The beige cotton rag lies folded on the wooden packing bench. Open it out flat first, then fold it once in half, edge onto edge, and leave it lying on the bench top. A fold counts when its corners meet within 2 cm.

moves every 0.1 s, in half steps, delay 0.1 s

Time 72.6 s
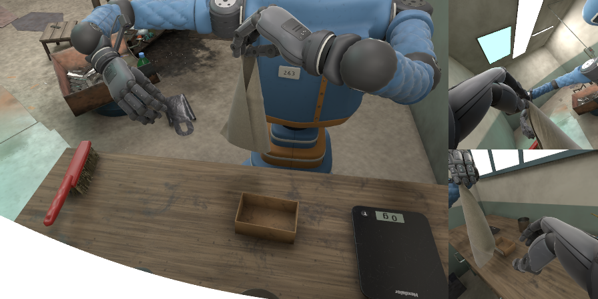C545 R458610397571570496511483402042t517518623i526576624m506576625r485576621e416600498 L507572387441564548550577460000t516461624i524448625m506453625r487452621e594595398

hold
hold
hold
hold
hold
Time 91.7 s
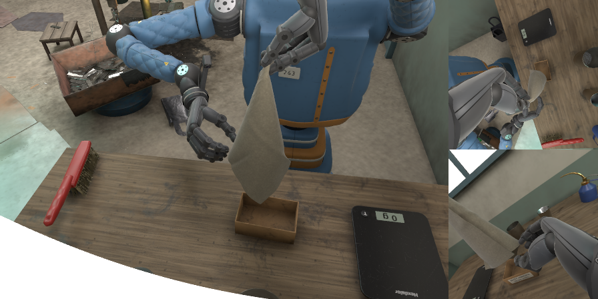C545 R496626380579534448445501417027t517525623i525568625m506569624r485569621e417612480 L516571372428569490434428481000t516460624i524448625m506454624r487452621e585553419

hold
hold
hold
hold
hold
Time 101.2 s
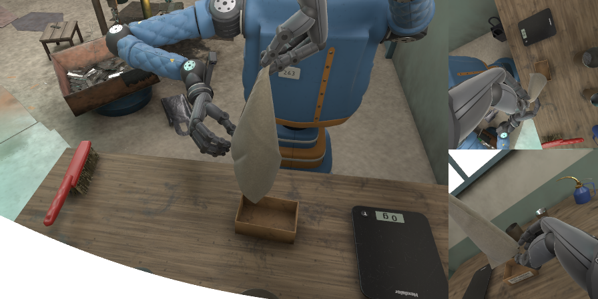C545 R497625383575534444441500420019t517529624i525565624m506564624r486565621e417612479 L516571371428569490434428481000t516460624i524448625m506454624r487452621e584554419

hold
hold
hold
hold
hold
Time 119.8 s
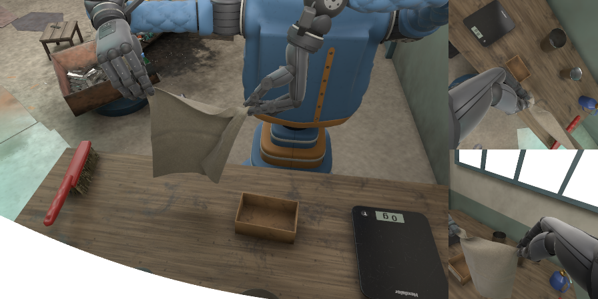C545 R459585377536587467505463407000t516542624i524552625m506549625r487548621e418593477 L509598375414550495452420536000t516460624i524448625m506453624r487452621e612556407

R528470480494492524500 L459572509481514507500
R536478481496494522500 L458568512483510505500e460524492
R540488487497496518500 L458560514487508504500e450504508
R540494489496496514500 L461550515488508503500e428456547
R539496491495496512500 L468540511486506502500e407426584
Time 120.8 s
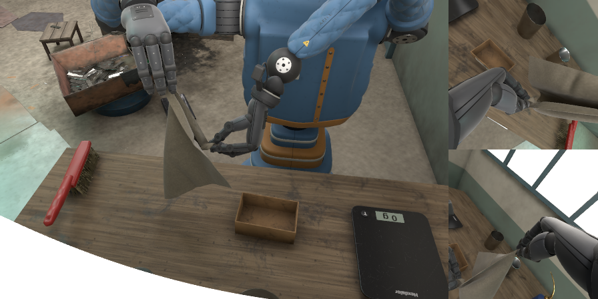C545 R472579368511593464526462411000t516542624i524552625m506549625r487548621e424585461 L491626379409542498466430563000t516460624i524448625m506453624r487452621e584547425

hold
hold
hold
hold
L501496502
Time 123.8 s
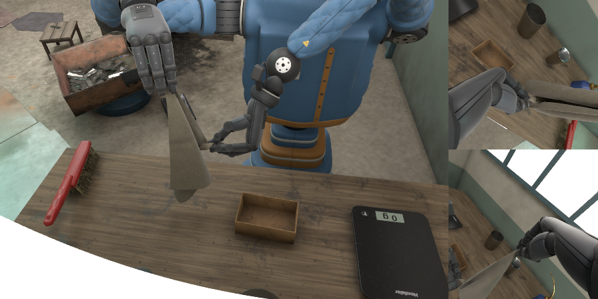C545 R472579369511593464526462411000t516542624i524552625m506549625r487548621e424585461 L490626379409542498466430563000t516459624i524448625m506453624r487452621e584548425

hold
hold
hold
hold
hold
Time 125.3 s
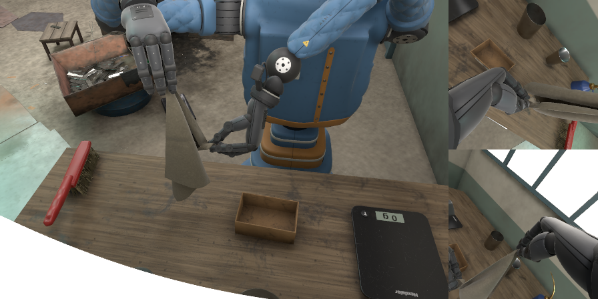C545 R472579369511593464526462411000t516542624i524552625m506549625r487548621e424585461 L490626379409542498466430563000t516459624i524448625m506453624r487452621e584548425

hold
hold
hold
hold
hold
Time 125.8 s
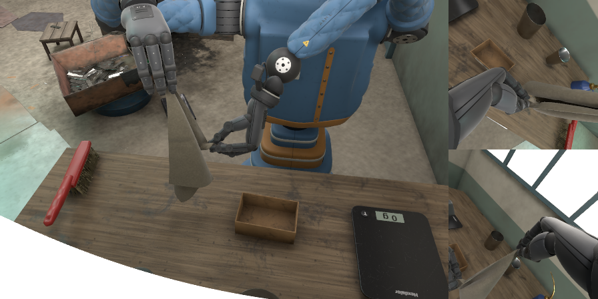C545 R472579369511593464526462411000t516542624i524552625m506549625r487548621e424585461 L490626379409542498466430563000t516459624i524448625m506453624r487452621e584548425

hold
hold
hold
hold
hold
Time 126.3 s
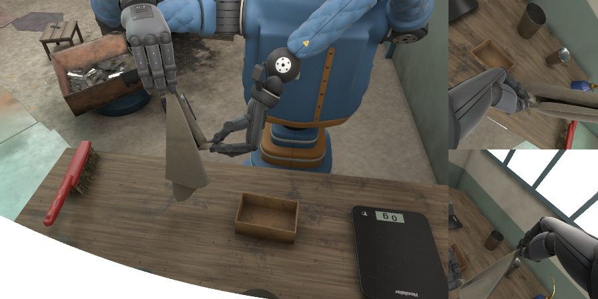C545 R472579369511593464526462411000t516542624i524552625m506549625r487548621e424585461 L490626379409542498466430563000t516459624i524448625m506453624r487452621e584548425

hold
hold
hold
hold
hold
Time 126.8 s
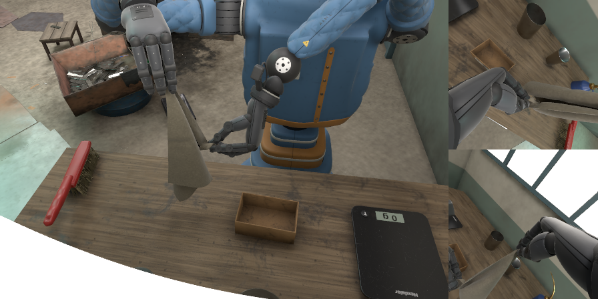C545 R472579369511593464526462411000t516542624i524552625m506549625r487548621e424585461 L490626379409542498466430563000t516459624i524448625m506453624r487452621e584548425

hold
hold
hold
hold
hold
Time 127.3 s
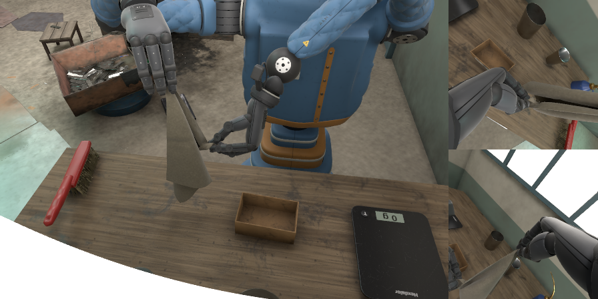C545 R472579369511593464526462411000t516542624i524552625m506549625r487548621e424585461 L490626379409542498466430563000t516459624i524448625m506453624r487452621e584548425

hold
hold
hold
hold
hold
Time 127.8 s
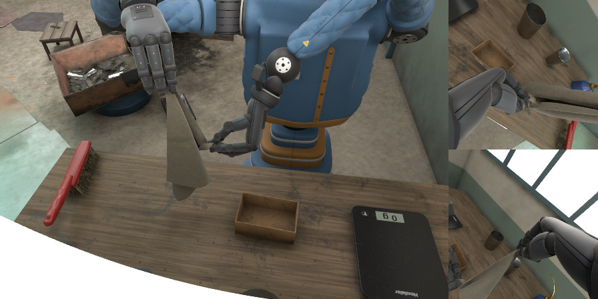C545 R472579369511593464526462411000t516542624i524552625m506549625r487548621e424585461 L490626379409542498466430563000t516459624i524448625m506453624r487452621e584548425

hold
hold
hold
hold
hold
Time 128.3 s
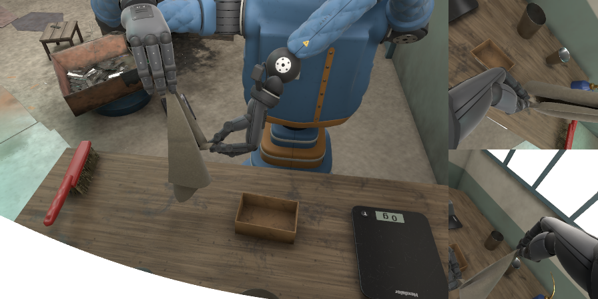C545 R472579369511593464526462411000t516542624i524552625m506549625r487548621e424585461 L490626379409542498466430563000t516459624i524448625m506453624r487452621e584548425

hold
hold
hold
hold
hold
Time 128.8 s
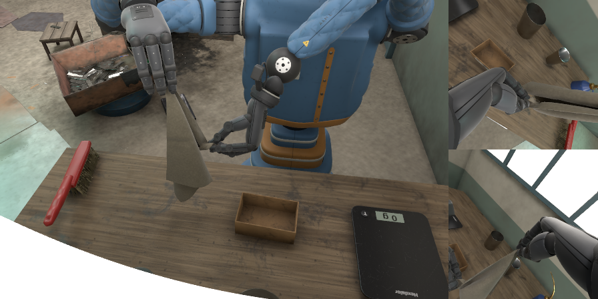C545 R472579369511593464526462411000t516542624i524552625m506549625r487548621e424585461 L490626379409542498466430563000t516459624i524448625m506453624r487452621e584548425

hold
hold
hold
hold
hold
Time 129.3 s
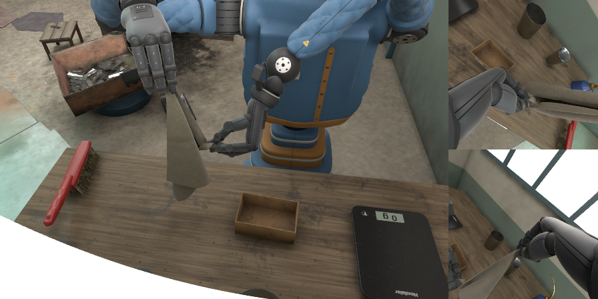C545 R472579369511593464526462411000t516542624i524552625m506549625r487548621e424585461 L490626379409542498466430563000t516459624i524448625m506453624r487452621e584548425

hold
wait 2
Lt503482493i499512495m500503498r500498500
Lt502495497i500501499m500492501r499490501
Lt501512500i501487501m500479503r498480500
Lt501519500i502482499m500475502r498479500
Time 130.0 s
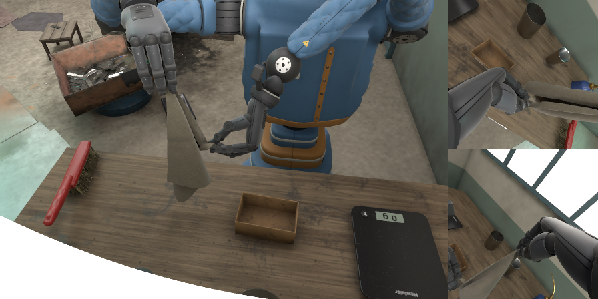C545 R472579369511593464526462411000t516542624i524552625m506549625r487548621e424585461 L490626379409542498466430563000t516459623i524446626m506450624r487447622e584548425

Lt501522501i502482500m500481500
Lt500512500i501489499m500492498r499493499
Lt500504500i500496499
hold
Lt500499500
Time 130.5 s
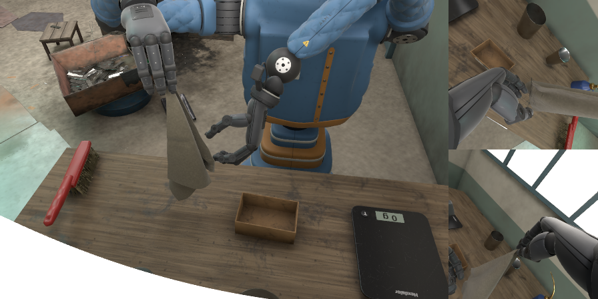C545 R472579369511593464526462411000t516542624i524552625m506549625r487548621e424585461 L490626379409542498466430563034t517479623i526428625m506428625r485429621e584548425

hold
hold
L507498502
L511496503495506497500
L516494504488516489500
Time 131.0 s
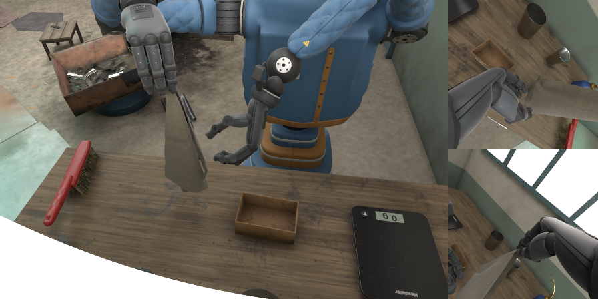C545 R472579368511593464526462411000t516542624i524552625m506549625r487548621e424585461 L491626379410543498466431563034t517478623i526428624m506428625r485428621e584547425

L518494503482522482500e530512467
L518496503482524480500e531516464
L518496503481522483500e525514472
L514496506477522486500e518508482
L512496505477518492500e509502493
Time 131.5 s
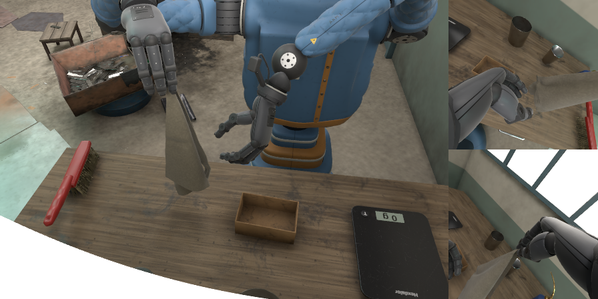C545 R472579368511593464526462411000t516542624i524552625m506549625r487548621e424586461 L495626379418557507471448580034t517478623i526428624m506428625r485428621e591548420

L507496504481512499500e499496504
L503506512485510500500e507516481
L499510519488510501500e551568421
L509496502483504507500e578608393
R506498498501500502500 L517488487474504510500e563596422
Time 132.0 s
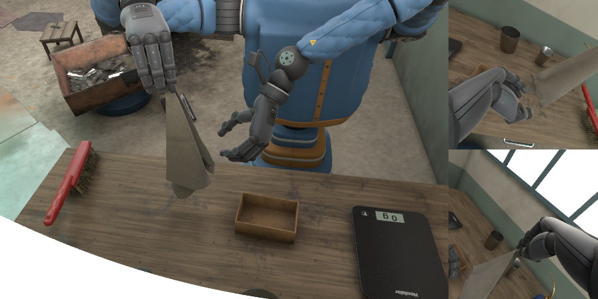C545 R472579369511593464526462411000t516542624i524552625m506549625r487548621e424585461 L496627382420559507480462591034t517478623i526428624m506428625r485428621e596554413

L511492495467510509500e536562459
R500494506 L504496507465512510500e521552471
L506498507467512509500e522552473
L509498504467512509500e525554476
L509500504471510508500e517550481
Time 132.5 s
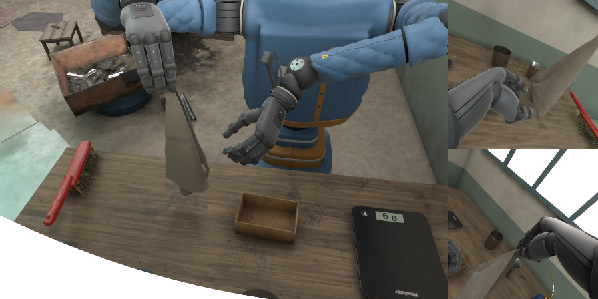C545 R472579369511593464526462411000t516542624i524552625m506549625r487548621e424585461 L498626380415553498491490599034t517478623i526428624m506428625r485428621e608572399

L505496503483506505500e511532488
hold
hold
L503498503
hold
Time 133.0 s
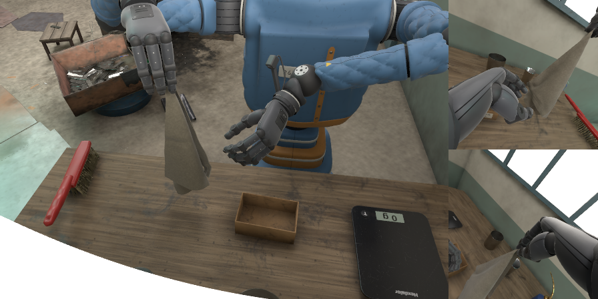C545 R472578369511593464526462411000t516542624i524552625m506549625r487548621e424585461 L499626380414550495495500600034t517478623i526428624m506428625r485428621e611579397

hold
hold
hold
hold
hold
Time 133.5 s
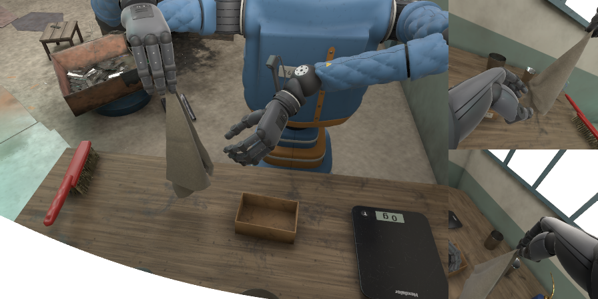C545 R472579369511593464526463411000t516542624i524552625m506549625r487548621e424585461 L499626381414550496495500600034t517478623i526428624m506428625r485428621e611579397

hold
hold
hold
hold
hold
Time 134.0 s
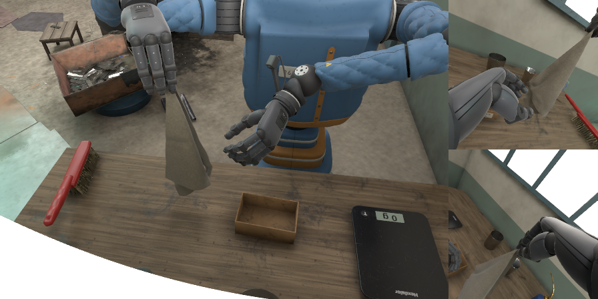C545 R472579368511593464526463411000t516542624i524552625m506549625r487548621e424585461 L499626380414550496495500600034t517478623i526428624m506428625r485428621e611579397

hold
hold
hold
hold
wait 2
R499498504494488493500
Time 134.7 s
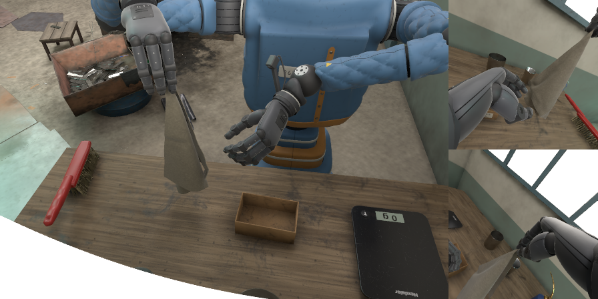C545 R472579368511593464526463411000t516542624i524552625m506549625r487548621e424585461 L499626381414550496495500600034t517478623i526428624m506428625r485428621e611579397

R495500505488474489500
R491500507486470487500
R493500506486470487500
R493498506485470485500
R493498506485468485500
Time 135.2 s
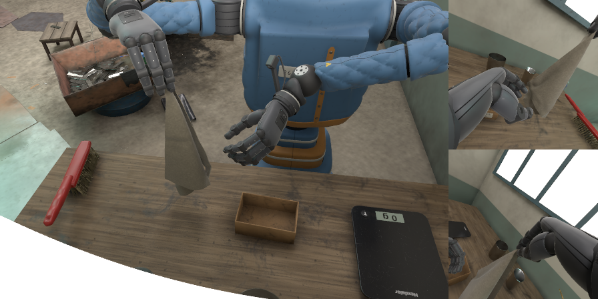C545 R471579369527587459540452422000t516542624i524552625m506549626r487548621e421591465 L499626381414550496495500600034t517478623i526428624m506428625r485428621e611579397

R493500504486470487500
R493500504486470487500
R495498505486470487500
R495500504486470487500
R495500504486470487500
